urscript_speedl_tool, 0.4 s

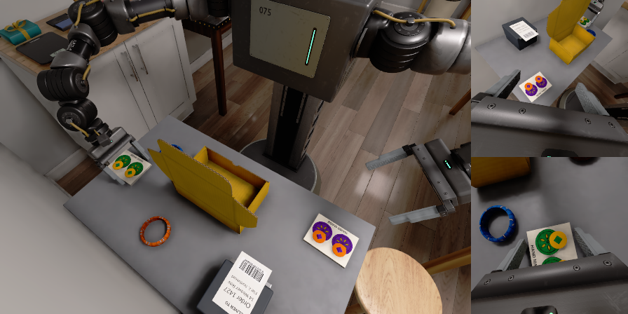R -328 621 403, 46 84 -29, -53 0 -85, 95. L 285 437 225, -78 62 -4, -4 1 100, 110. Base. Camera 640, -2 82 58, 100 2 0

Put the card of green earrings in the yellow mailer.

speedl(in_tool([-0.002, 0.000, 0.003, 0.00, 0.00, 0.00]), a=5) # right
rq_move(49) # right
speedl(in_tool([0.000, 0.000, 0.000, 0.00, 0.00, 0.00]), a=5) # left
rq_move(0) # left
set_base([0.000, 0.000, 0.000])
